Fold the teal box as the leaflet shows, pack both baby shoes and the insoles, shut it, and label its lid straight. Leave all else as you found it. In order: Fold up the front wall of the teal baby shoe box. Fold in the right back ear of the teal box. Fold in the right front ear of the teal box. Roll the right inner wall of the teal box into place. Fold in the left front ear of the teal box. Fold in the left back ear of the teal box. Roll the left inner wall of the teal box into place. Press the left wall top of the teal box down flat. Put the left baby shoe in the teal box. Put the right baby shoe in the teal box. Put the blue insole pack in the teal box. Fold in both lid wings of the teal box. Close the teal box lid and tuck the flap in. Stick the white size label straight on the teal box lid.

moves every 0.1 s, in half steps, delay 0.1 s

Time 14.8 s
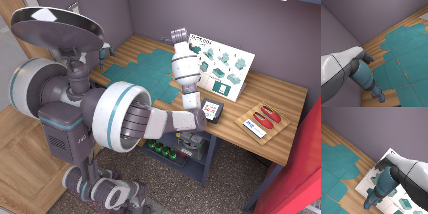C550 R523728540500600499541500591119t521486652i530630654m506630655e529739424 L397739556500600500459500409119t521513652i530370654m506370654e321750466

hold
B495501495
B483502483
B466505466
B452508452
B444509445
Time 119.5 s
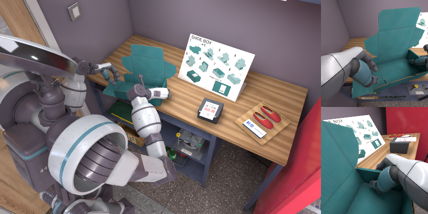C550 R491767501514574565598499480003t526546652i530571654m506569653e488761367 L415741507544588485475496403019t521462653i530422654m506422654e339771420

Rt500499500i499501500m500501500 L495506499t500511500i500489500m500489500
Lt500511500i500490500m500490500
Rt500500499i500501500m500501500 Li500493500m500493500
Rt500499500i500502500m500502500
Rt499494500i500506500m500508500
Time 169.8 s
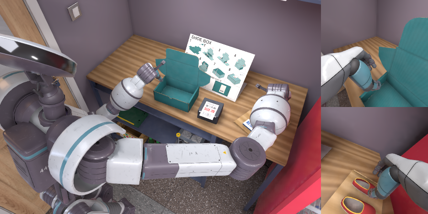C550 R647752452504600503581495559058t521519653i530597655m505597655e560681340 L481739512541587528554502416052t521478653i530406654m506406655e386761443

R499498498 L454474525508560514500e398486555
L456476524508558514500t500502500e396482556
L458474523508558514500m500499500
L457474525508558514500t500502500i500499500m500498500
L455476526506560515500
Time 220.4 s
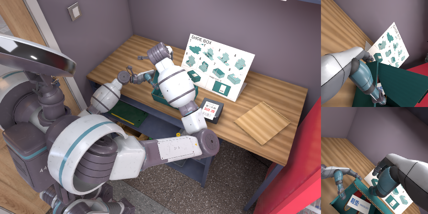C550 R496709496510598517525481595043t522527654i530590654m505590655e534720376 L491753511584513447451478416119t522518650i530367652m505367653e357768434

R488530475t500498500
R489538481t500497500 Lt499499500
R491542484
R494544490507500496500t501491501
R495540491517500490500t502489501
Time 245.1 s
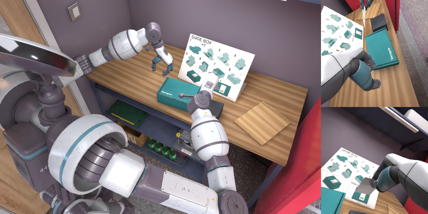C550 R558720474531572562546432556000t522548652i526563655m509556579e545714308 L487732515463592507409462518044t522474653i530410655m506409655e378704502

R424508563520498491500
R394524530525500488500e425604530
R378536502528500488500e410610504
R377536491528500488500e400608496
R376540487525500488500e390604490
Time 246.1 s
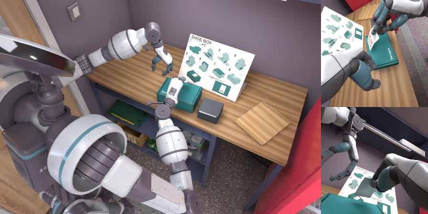C550 R517727485539544581533411532000t522548652i526563655m509556579e512752322 L486731515463593507409462518044t522474653i530410655m506409655e378704502

hold
hold
R502520499508506505500
R502538496514510508500
R499546494511508507500
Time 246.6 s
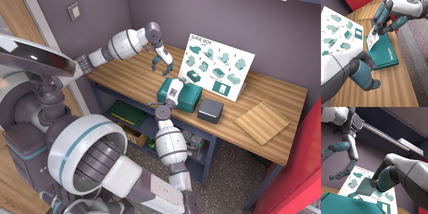C550 R518730485540542581536411529000t522548652i526563655m509556579e511754322 L486731515463593507409462518044t522474653i530410655m506409655e378704502

R498532492e475514489
R497526490e492504486
R497528490e492502486
R497528490e489504486
R495524491e490504487
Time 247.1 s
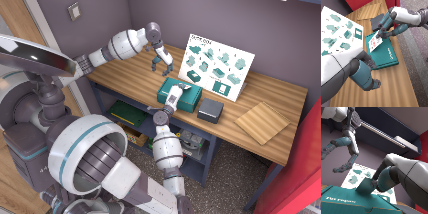C550 R517738482541540582538411525000t522548652i526563655m509556579e503758319 L486732515463593507409462518044t522474653i530410655m506409655e378705502

R494526490e490504487
R494528490e490504487
R497526490
R496526493
R497516495t502510497
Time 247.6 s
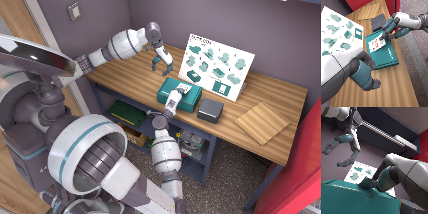C550 R516744480541540582538411524000t522548652i526563655m509556579e500759316 L486731515463593507409462518044t522474653i530410655m506409655e378704502

hold
hold
hold
R501500502 L533506485
R502500503500498500500 L565512469e557498490
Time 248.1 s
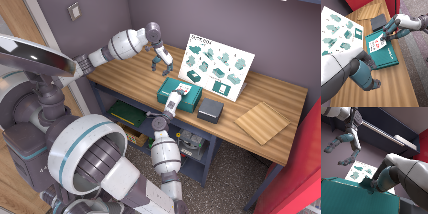C550 R516746480541540582538411525000t522548652i526563655m509556579e499760315 L487731515463593507409462517044t522474653i530410655m506410655e378704502

L588514455e575496486
L589514457
L587514458
L581516460
L572528465
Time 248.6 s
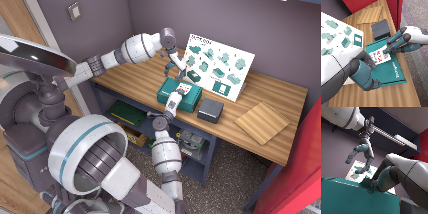C550 R516746480541540582538411525000t522548652i526563655m509556579e500760315 L507735504462592507409462518044t522474653i530410655m506410655e395704498

L562546471
L537544480
L515526494
L501514502
L497516502
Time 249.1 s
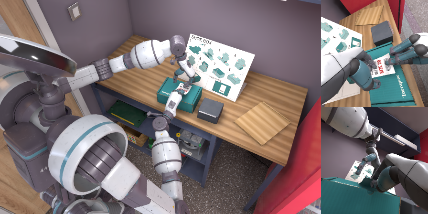C550 R516746480541540582538411525000t522548652i526563655m509556579e500760315 L518743499462592507409462518044t522474653i530410655m506410655e406706492

L497518499
L497518499
Rt503510497i501490497
Rt502508498i501492498 L496514500
Rt501503499i501497499
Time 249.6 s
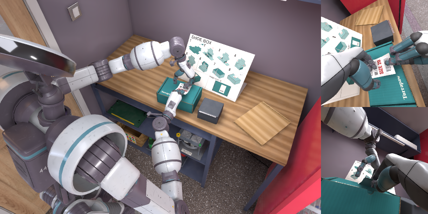C550 R516746480541540582538411525000t522548653i525563655m509556579e500759315 L518745499464593507409463518042t522474653i529412654m506411654e405707492

Rt500500499i500501500 Li501496500
Rt500499500 Li501495500m499498500
Rt500499500i500501500
Rt500499500 Li501494501
Rt500497500i500503500
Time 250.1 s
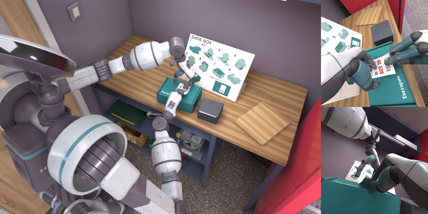C550 R516746480541540582538411525000t522546652i525565655m509556579e500760315 L518745499464593507409463518042t522475653i530412653m506411654e405707492

Rt500492500i499508500m500499504 Li501493502m500497501
Rt500486500i498513500m500498509
Rt500484500i498512500m500498509 Li501493502m500497501
Rt500485500m500498506 Li501492502m500497501
Rt500486501m500499504
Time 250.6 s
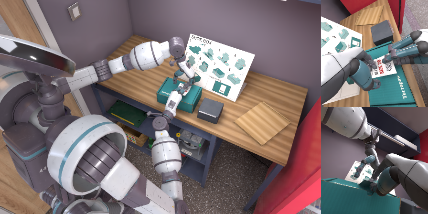C550 R516745480541540582538411525009t521537652i524578655m509554588e500759315 L518745499464593507409463518043t522475653i530412654m506410654e405707492

R498506501497500502500t500486501m500500503 Li500491501
R501502502484500509500t500486502m500500503
R505496504471500515500t500486502m500501502e541480515
R505490509462500518500t500486502m500501502 Li500490501
R506490510456500519500 Lm500498501
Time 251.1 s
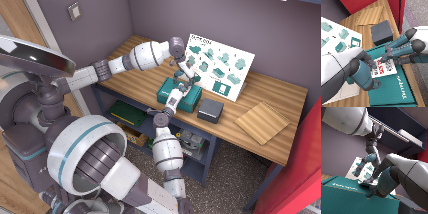C550 R517744480538553576544418536016t522530653i523579655m509554592e504758316 L518745499464593507409463518043t522475653i530412654m506410654e405708492

R504494511452500521500t500493501e575450556
R503498510451500524500t500496501 Li500489502
R503500510450500525500t499498501
R501502509450498525500t499500501 Li500489501
R498500501460498519500t499500500
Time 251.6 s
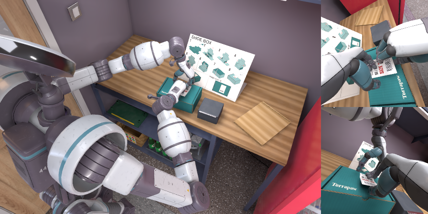C550 R517745481525584548557447563020t522526654i523579655m509554592e520747330 L518745499464593507409463518044t522475653i530411655m506409655e405707492

R494500490474498511500t499501500e524476532
R493502483483500507500t500506499 Li500488501m501498501
R493502481487500505500t500505499i499503500
R503486477490500506500t500507499 L499502498i499488501m501499501
R518466471491500505500t500503500i499503500 L497490495m500499501
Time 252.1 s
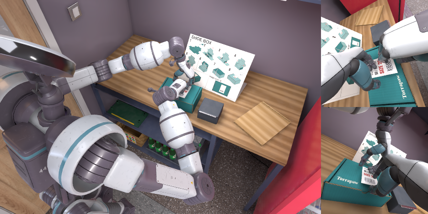C550 R515745477516594531561466572016t521531653i523580655m509554593e525742337 L518745499464593507409463518044t522475653i530410654m506409655e405707492

R536452467493496504500t500501500i500503500 L493484483
R551454465492492502500i500502500 L488486472i500496501m499501500
R573464466491486501500t500497500i500504500e555438451 L484496465i501507500m500502499
R593474469491480501500t500499500i500501500e561426438 L484506465i501510499
R607480472491476501500t500497500i499504500 L488516475m500501499
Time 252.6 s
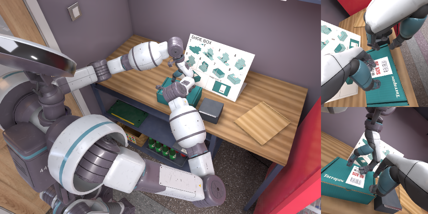C550 R527735469513596526556472578018t521531653i523585655m509554593e534733331 L515742493463593508409462517048t522475653i530403656m506409655e403708493

R610484475491474501500t500499500i499500500 L496520489i500504499
R613482475491474501500t500496500i499504500 L499520498
R613482475491474501500t500499500i499500500 L498518501i500501500
R610482475491474501500t500497500i499503500 L497516499
R608484474491474501500t500494500i499506500 L498512501
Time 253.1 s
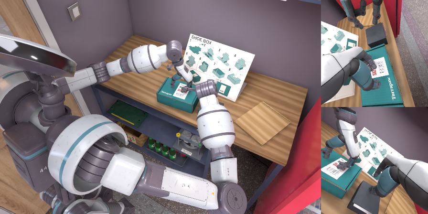C550 R554730461507598520537479590022t521529653i522587655m509554593e546714317 L514745491464593507409463518044t522475653i530411654m506410654e402711492

R580488483494482501500 L497502499
R540496493 L495486496
R505502501498498501500 L489480486i500497501e495490508
L485478474
R497498499 L482494466i500499500
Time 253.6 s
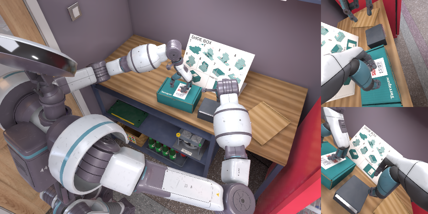C550 R567728458504598517527483595031t521523653i521593655m509554593e550706313 L513742489463593507409462517045t522475653i530409655m506410654e401710492

L485508462i500501500
L489516474
L496518489
L499520498
L500520500
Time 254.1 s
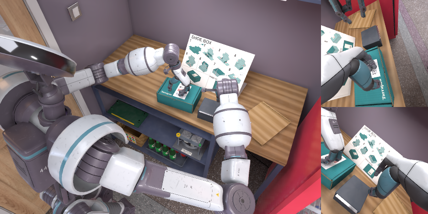C550 R567728458504598517528483595031t521523653i521593655m509554593e550706313 L510744483463593508409462517044t522475653i530410655m506410654e398712492

L500514500
Li500498500
hold
hold
Li500496501
Li500495501m500498501
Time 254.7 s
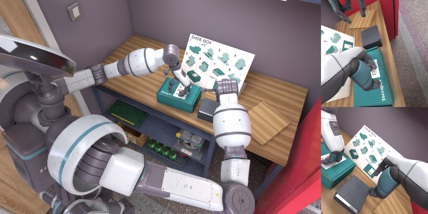C550 R567728458504598517528483595031t521523653i521593655m509554593e550706313 L510745483464593507409463518043t522475653i530412654m506411654e398713492

hold
Li500494501
Lm500498501
R501502502 Li500493501
R502502503
Lm500498501
Li501492501
Lm500497501
L498512501
L496500505i501492502
L488466512i500491502
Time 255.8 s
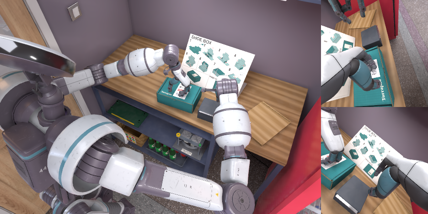C550 R567728458504598517527483595031t521523653i521593655m509554593e550706313 L510745483464593507409463518044t522475653i530411654m506410654e398713492

L474434527500500500500
L455430550500500496500i500501500m500501500
R497500499 L434450569499500494500i500506499m500502500
L424468580496500493500
L423466582498500492500i500504499m500501499
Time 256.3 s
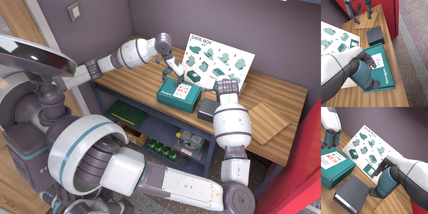C550 R567728458504598517528483595031t521523653i521593655m509554593e550706313 L500733494467594507408466518046t522475653i530407655m506409655e391709497

L427468580498500492500
L427468578499500494500
L426470579499500494500e426478520
L433472572499500494500
L459484545
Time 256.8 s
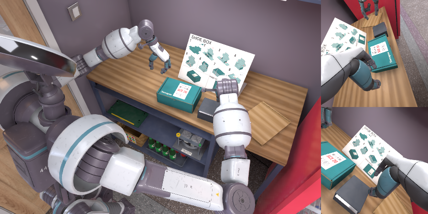C550 R567728458504598517528483595031t521523653i521593655m509554593e550706313 L482725515473596506406473519045t522475653i530410655m506409654e371706503

hold
hold
hold
hold
hold
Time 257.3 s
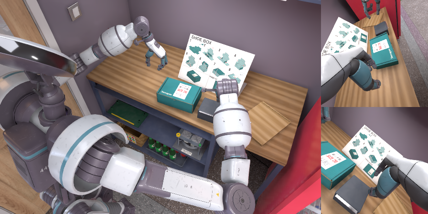C550 R567728458504598517528483595031t521523653i521593655m509554593e550706313 L479723518474597505405474519045t522475653i530410655m506409654e366704504

hold
L498502501
hold
hold
hold
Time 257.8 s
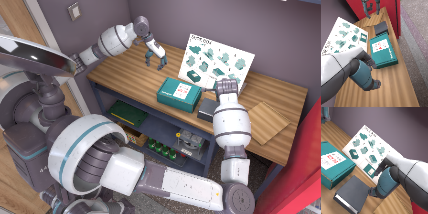C550 R567728458504598517528483595031t521523653i521593655m509554593e550706313 L479723518474597505405474519045t522475653i530410655m506409654e366704504

hold
hold
hold
L500500500
hold
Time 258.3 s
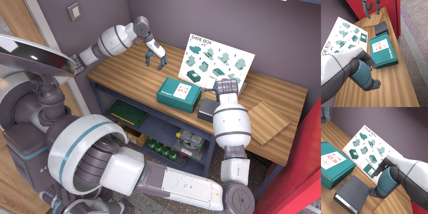C550 R567728458504598517528483595031t521523653i521593655m509554593e550706313 L479723518474597505405474519045t522475653i530410655m506409654e366704504

hold
